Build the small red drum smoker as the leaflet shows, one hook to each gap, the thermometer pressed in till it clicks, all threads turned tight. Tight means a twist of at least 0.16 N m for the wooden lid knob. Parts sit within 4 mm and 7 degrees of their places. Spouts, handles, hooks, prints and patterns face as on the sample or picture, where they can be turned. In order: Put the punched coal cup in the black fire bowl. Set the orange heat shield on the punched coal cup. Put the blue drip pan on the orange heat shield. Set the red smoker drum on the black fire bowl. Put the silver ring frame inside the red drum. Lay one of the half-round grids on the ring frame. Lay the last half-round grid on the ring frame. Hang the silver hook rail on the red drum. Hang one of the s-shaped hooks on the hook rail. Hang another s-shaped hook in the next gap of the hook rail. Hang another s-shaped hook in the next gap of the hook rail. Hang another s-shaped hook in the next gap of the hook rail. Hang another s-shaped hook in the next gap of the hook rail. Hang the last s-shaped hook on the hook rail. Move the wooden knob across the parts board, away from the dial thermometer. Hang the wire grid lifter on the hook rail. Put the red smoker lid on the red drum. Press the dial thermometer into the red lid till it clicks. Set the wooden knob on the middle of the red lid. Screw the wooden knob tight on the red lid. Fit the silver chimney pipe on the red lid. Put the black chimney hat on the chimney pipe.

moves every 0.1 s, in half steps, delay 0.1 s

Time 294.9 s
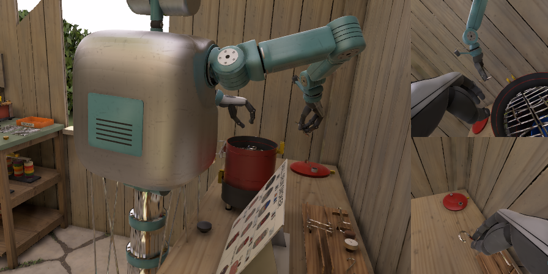C517 R604577561464590523591529530001t515539624i521555625m504555626e595495476 L548575560550587505414550491021t515471625i521436625m504435625e440579565

hold
B501502498
B502506492
B503512483
B505518474
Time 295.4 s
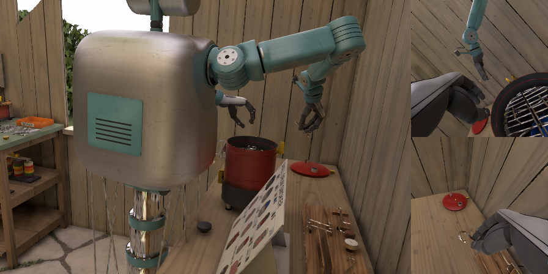C517 R604577560464590524591529529001t515539624i521555625m504555626e594495475 L548575560550587504414550492021t515471625i521436625m504435625e440579566

B507524466
B509529459
B511534452
B513539446
B515543440
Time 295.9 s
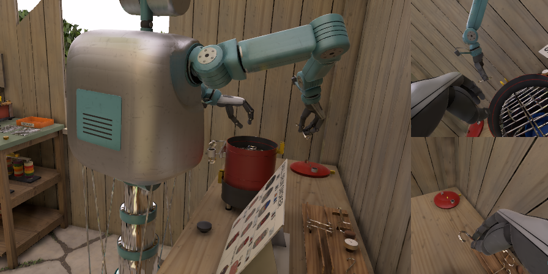C517 R601577550468590529594529516001t515539624i521555625m504555626e579495467 L546575557550587498413550504021t515471625i521436625m504435625e440579579

B516546434
B517549429
B518551426
B519553423
B520555421
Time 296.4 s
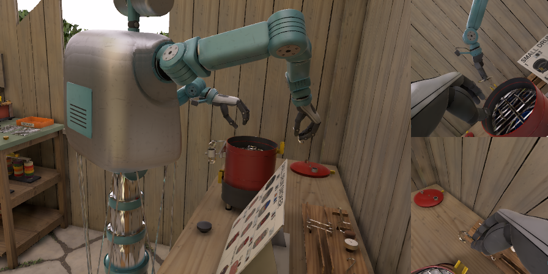C517 R592577533476590536595529491001t515539624i521555625m504555626e550495459 L540575555548587485417550526021t515471625i521436625m504435625e443579603

Rt501505499m501497499 B520556420
B520557419
B520556420
B520555421
B519553423
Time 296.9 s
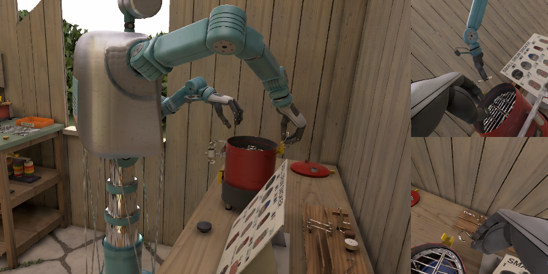C517 R576577518488590542588529462001t516539625i521555625m505555626e513495459 L533575554541587471429550550021t515471625i521436625m504435625e456579629

B518551427
B517548431
B515545436
B514541441
B512537447
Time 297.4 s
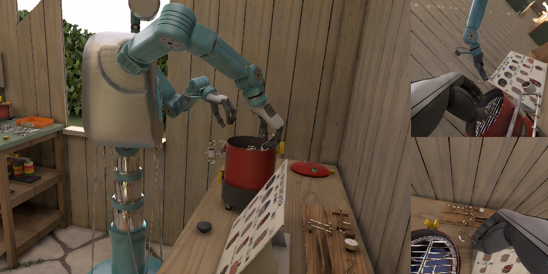C517 R558577508500590543574529440001t516539625i521555625m505555626e482495469 L527575555531587461446550567021t515471625i521436625m504435625e473579648

B510532454
B509527461
B507522469
B505517477
B503511485
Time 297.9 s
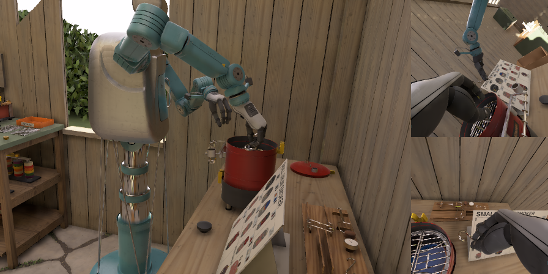C517 R547577505507590543563529428001t516539625i521555625m505555626e465495479 L524575556524587456458550576021t515471625i521436625m504435625e486579657

B501505493
hold
hold
hold
hold
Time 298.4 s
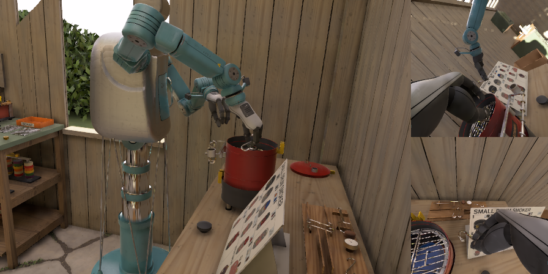C517 R545577504509590542561529426001t516539625i521555625m505555626e462495481 L523575556523587456460550577021t515471625i521436625m504435625e488579658

R500500500506500500500
R498500498516498497500
R492504496524498495500
R486510497530498492500
R474522495534500490500
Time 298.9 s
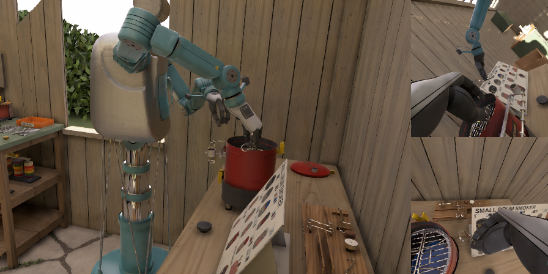C517 R544577504510585551562535430001t516539625i521555625m505555626e458499479 L523575556523587455460550577021t515471625i521436625m504435625e488579658

R466532496533500488500
R454544496533500486500
R448554499533502482500
R440564501531502480500e391658518
R434570501529504480500e394638538
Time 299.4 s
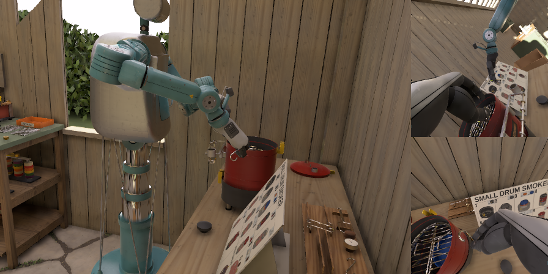C517 R536584504517567572566546441001t516539625i521555625m505555625e438525474 L523575556523587455460550577021t515471625i521436625m504435625e488579658

R430576502527504479500e403616551
R430580506525504477500
R430582510525504475500
R433582512523504473500
R439578515521502473500
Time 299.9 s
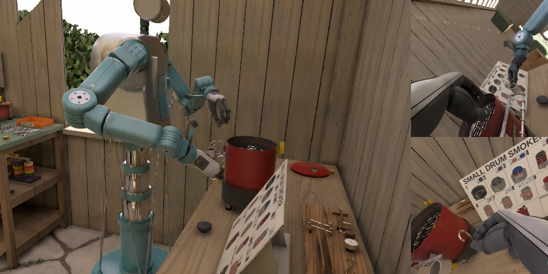C517 R517604506532540586575545451001t516539625i521555625m505555625e414558489 L523575556523587455460550577021t515471625i521436625m504435625e488579658

R447570519517502475500
R461554518511502479500
R475536513507502486500m500499499
R488518505
hold
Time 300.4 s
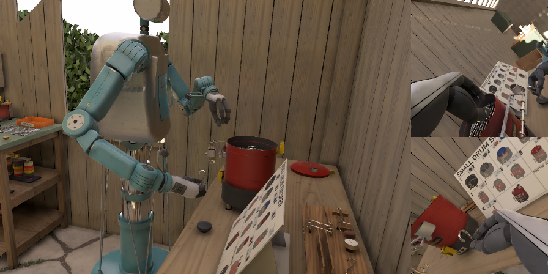C517 R505619510541520589582535455001t516539625i521555625m505555625e407576510 L523575556523587455460550577021t515471625i521436625m504435625e488579658

R500500500
hold
hold
hold
hold
R501496522504500500500 L500502506502496502500e504496504
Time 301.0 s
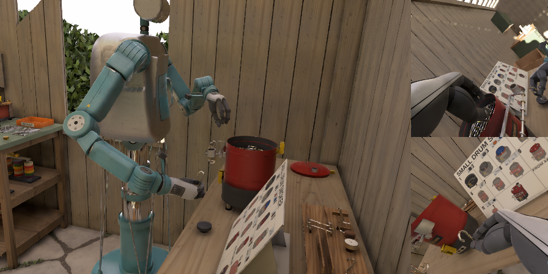C517 R505620510541519589582535455001t516539625i521555625m505555625e407576511 L523575556523587455460550577021t515471625i521436625m504435625e488579658

R504494546506500500500 L501502510506494504500e510492505
R508492572510500501500 L501502512506494504500e512490505
R511490588512502501500 L501502512506492504500e512492505
R510488580510502501500 L503502512508492504500
R507490564508500502500 L501504514508492504500
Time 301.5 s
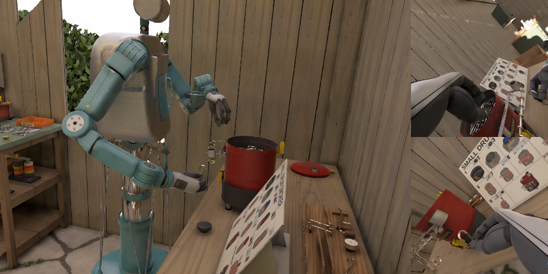C517 R506618524541514590582538457001t516539625i521555625m505555625e404577515 L523575558523589460455546577021t515471625i521436625m504435625e491578660

R507492554508500502500 L501502512506492504500
R507494554508500500500 L501504512506492504500
R512492567510502499500 L501502512508492504500
R516490577510502499500 L501502512508492504500
R517492565510500499500e507510514 L501502512506494504500e508494500
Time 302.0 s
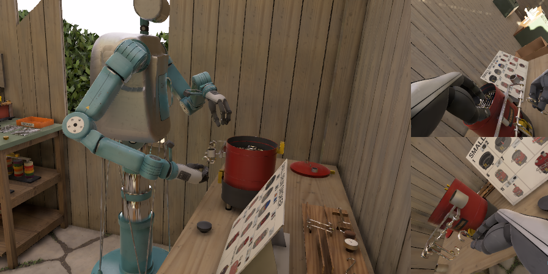C517 R509616540541507591581542460001t516539625i521555625m505555625e402579520 L524576562522592468448539576021t515471625i521436625m504435625e491577659

R520494543508500498500e515512509 L503502510504494504500e512490505
R527496525508500494500e523516513 L502502506504496502500
R533494514510500491500e527522519
R528488509508502492500
R522482505508506494500
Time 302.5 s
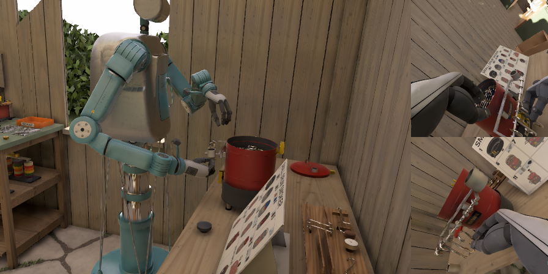C517 R515614552542498591583542463001t516539625i521555625m505555625e406583524 L524577564522594473444535575021t515471625i521436625m504435625e493576659

R512478503510510495500
R504478504514516499500
R500480502512518499500
R498478502510518495500
R496480500504512492500
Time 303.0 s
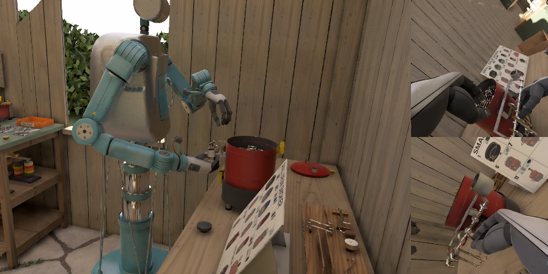C517 R519608552551488585580543458001t516539625i521555625m505555625e405585530 L524577564522594473444535575021t515471625i521436625m504435625e493576659

R496482500497506490500e489500521
R492486500493502488500e493498514
R488490501491498488500e493498512
R486496501488490493500e498496492
R488502503486480499500e504494466
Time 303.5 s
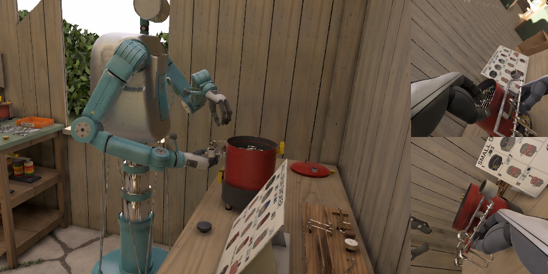C517 R517604552554485583581535453001t516539625i521555625m505555625e403584536 L524577564522594473444535575021t515471625i521436625m504435625e493576659

R492506500486478503500e510494453
R496512498486480503500e512494455
R498514498486482503500
R500512498486486501500
R502510498490490501500
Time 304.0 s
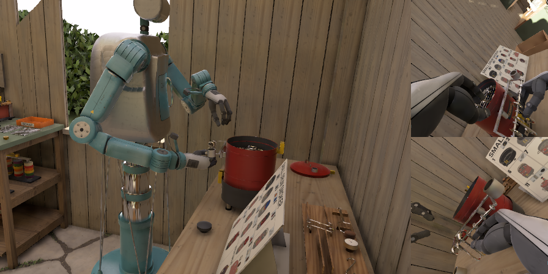C517 R514606553539497592588530464001t516539625i521555625m505555625e405583526 L524577564522594473444535575021t515471625i521436625m504435625e493576659

R502508498494496498500
R500506500496498500500
R500502500498500500500
hold
hold
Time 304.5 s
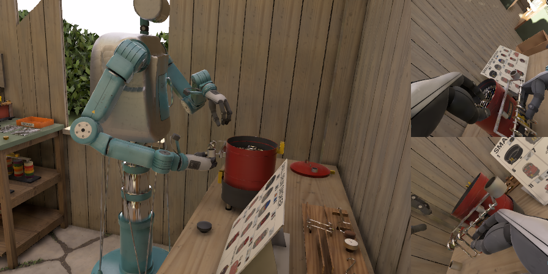C517 R514608553535502594590528466001t516539625i521555625m505555625e407583524 L524577564522594473444535575021t515471625i521436625m504435625e493576659

hold
R500500498500498502500
R500502498500496502500
R500504498500496502500
hold
hold
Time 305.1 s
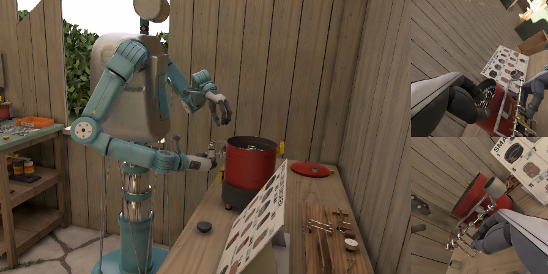C517 R514609552533502594590529468001t516539625i521555625m505555625e407583522 L524577564522594473444535575021t515471625i521436625m504435625e493576659

hold
Rt500504499i500498500m500499500
Rt500501500i500499500m500499500
Rt500499500i500501500m500501500
Rt500499500m500501500
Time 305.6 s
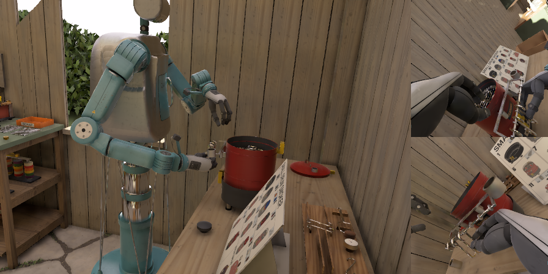C517 R514609552533502594590529468001t516539625i521556626m505555626e407583522 L524577564522594473444535575021t515471625i521436625m504435625e493576659

Rt500498500i500502500m500503500
Rt500497500i500503500m500503500
Rt500494500i500505500m500505500
Rt500496500i500503500m500503500
hold
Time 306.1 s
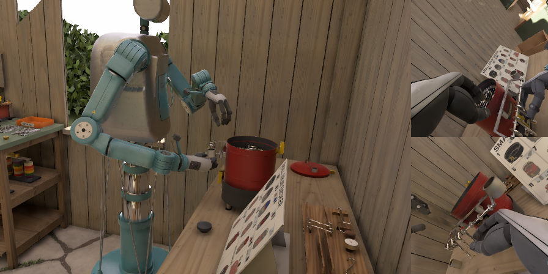C517 R514609552533502594590529468007t516536625i521558626m505558626e407583522 L524577564522594473444535575021t515471625i521436625m504435625e493576659

hold
hold
Rt499500500
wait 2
R497500488500498500500
R493500476500496500500
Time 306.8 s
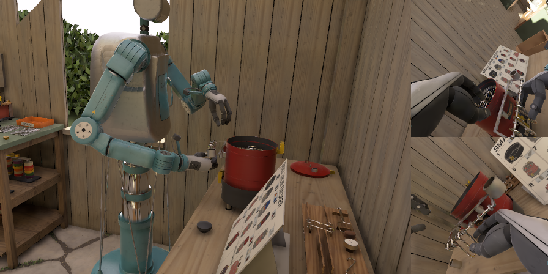C517 R514609552533502594590529468013t515533625i521561626m505561626e407583522 L524577564522594473444535575021t515471625i521436625m504435625e493576659

R486500465500496500500
R478502459500494500500
R467504452498494500500
R459504444494496502500
R462504434486496509500
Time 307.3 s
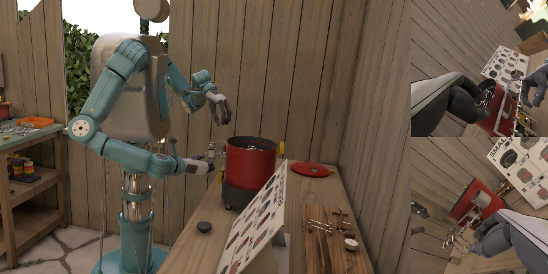C517 R509609543529503596591529472013t515533625i521561626m505561626e406580519 L524577564522594473444535575021t515471625i521436625m504435625e493576659

R474502427479496515500
R506500426473498519500
R538498430469498522500
R565494440467498522500
R579488448467500520500e577444408
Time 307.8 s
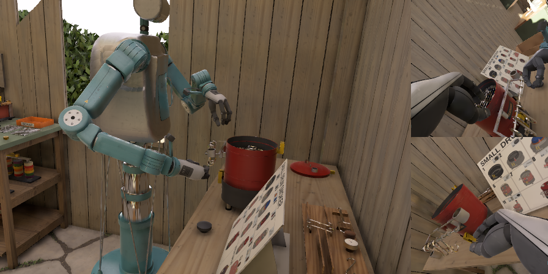C517 R507610525524525594588535468013t515533625i521561626m505561626e407570503 L524577564522594473444535575021t515471625i521436625m504435625e493576659

R588480455467502520500e588438415
R590474463467502520500e596436427
R589466469467502518500
R581458474467502520500
R569450478467504520500
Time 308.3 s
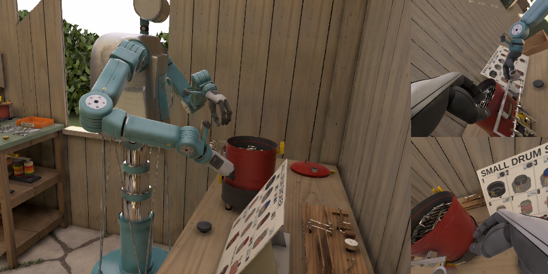C517 R529606513517555581581539456013t515533625i521561626m505561626e430555483 L524577564522594473444535575021t515471625i521436625m504435625e493576659

R559442481467504520500
R547432485467504518500
R534426490467504518500
R518422493469504518500
R504422496473502517500
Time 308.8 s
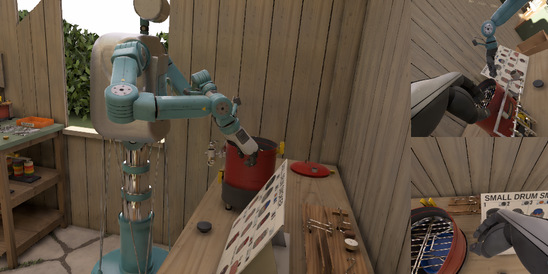C517 R543591508507579560572538442013t515533625i521561626m505561626e449547480 L524577564522594473444535575021t515471625i521436625m504435625e493576659

R496438498479502513500
R494458500484502509500
R496478500
hold
hold
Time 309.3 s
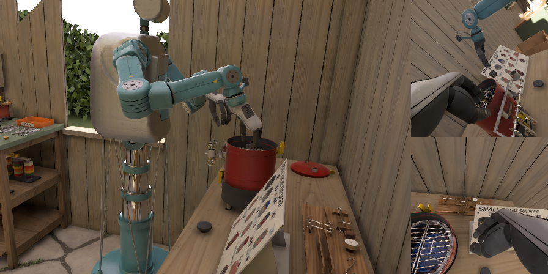C517 R543577506500589546567534434013t515533625i521561626m505561626e457544480 L524577564522594473444535575021t515471625i521436625m504435625e493576659

hold
B500498502
B499494508
B497487517
B495480526
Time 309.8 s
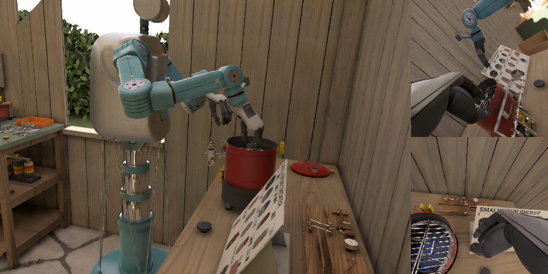C517 R544577507499589546568534435013t515533625i521561626m505561626e458544480 L524577564522594473443535574021t515471625i521436625m504435625e492576658

B494473534
B494468542
B493462550
B493457557
B492452562
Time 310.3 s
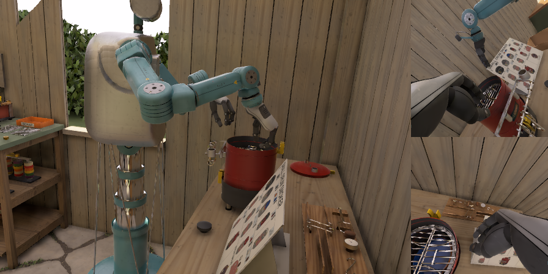C517 R555577508492589545577534447013t515533625i521561626m505561626e473544469 L527577562526594477432535564021t515471625i521436625m504435625e481576651

B491448567
B491445572
B491442576
B491440578
B491439580
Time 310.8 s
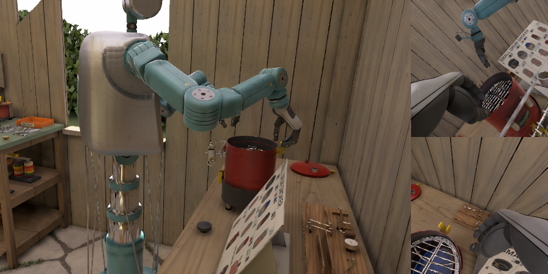C517 R574577515480589541589534470013t515533625i521561626m505561626e504544456 L532577559531594485417535543021t515471625i521436625m504435625e464576633

B490438580
B490439580
B491440579
B491441576
L502502501 B491444573
